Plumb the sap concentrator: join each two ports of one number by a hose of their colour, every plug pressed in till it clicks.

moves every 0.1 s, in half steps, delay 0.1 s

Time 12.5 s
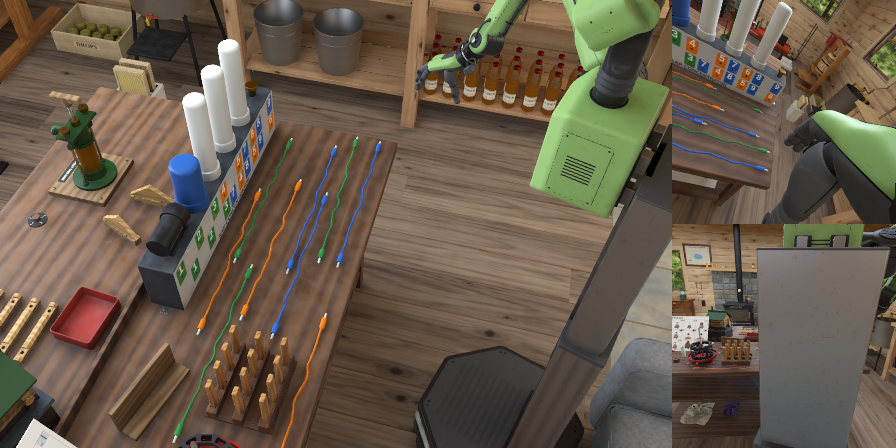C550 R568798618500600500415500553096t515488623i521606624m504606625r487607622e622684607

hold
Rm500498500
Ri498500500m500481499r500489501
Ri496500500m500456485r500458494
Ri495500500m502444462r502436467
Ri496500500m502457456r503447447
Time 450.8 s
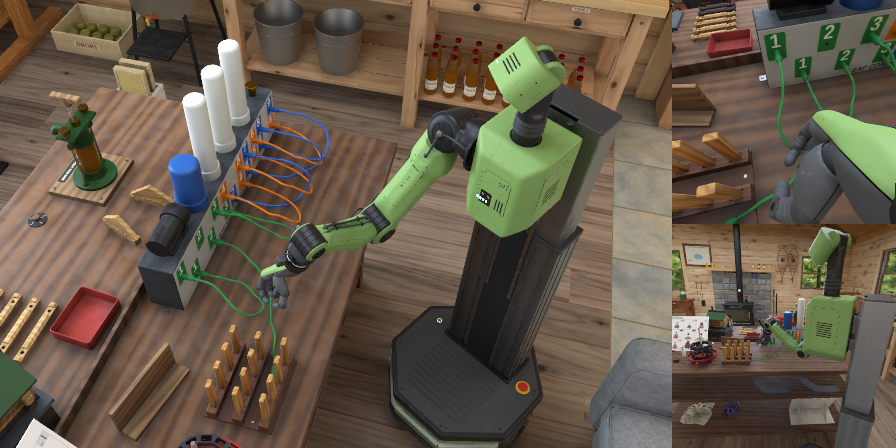C550 R459854478493580441430538560009t517529607i518564607m507543574r490540566e526842538

R501520484508452526500
R501520482509452530500
R501522484509454530500
R501524484511456532500
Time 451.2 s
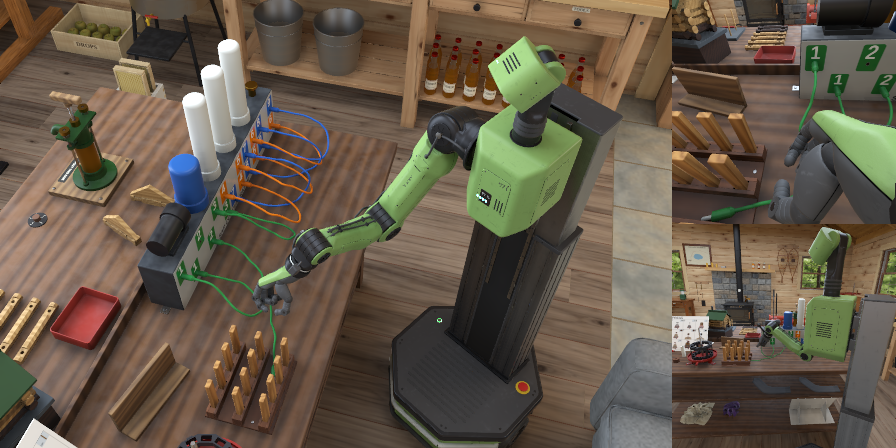C550 R459859475496583445408518535009t517529607i518564607m507543574r490540566e531845543

R501526484511456532500
R501532482513456532500
R501542482513460531500
R501548484514466527500
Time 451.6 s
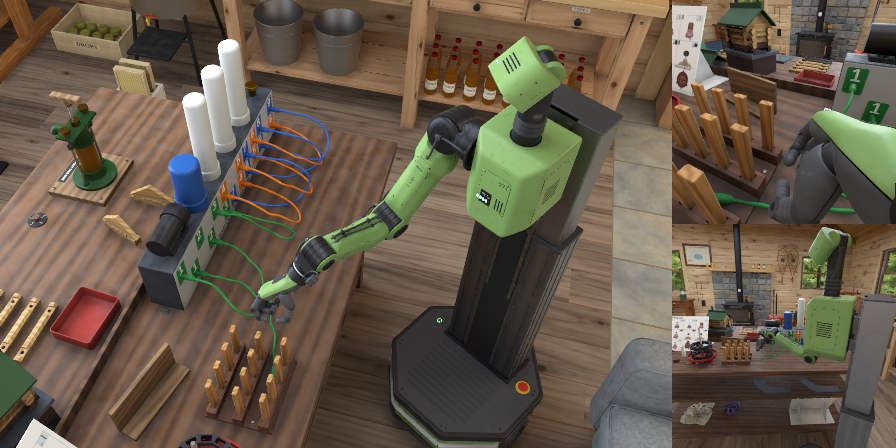C550 R459864472493587450400497509009t517529607i518564607m507543574r490540566e535847546

R502550488510478514500
R501542494508490503500
R500526498
hold
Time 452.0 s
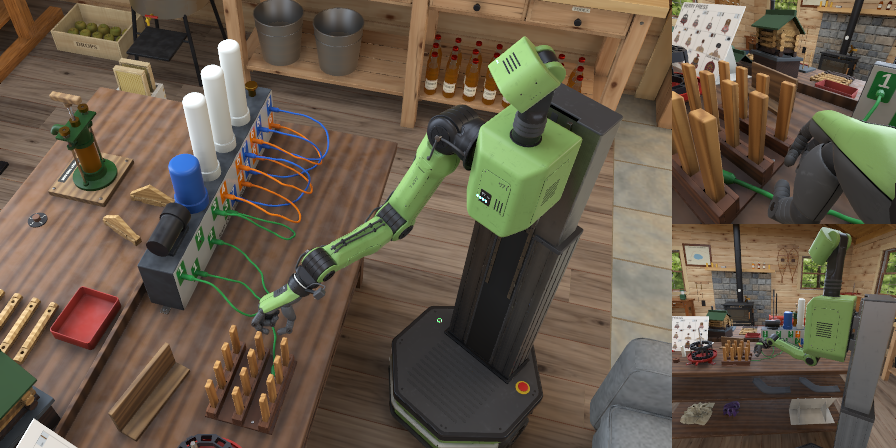C550 R459874471493589456401489494009t517529607i518564607m507543574r490540566e539849546

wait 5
R500500498
hold
hold
hold
R498526500503502494500
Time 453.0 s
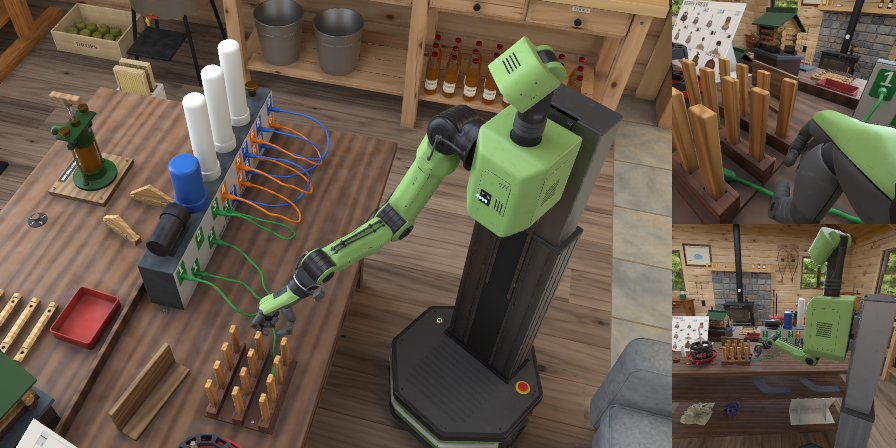C550 R459874470493589455401489494009t517529607i518564607m507543574r490540566e539849546

R496550499506504489500
R496556499506504487500
R498546500506502489500
R500536502505502493500
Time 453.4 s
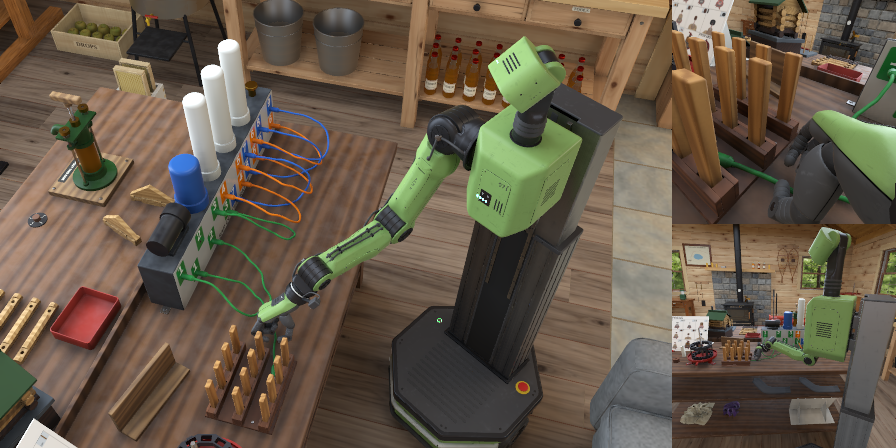C550 R459883470498591459400496496009t517529607i518564607m507543574r490540566e538848543

R500526502503502494500
R500514500
hold
hold
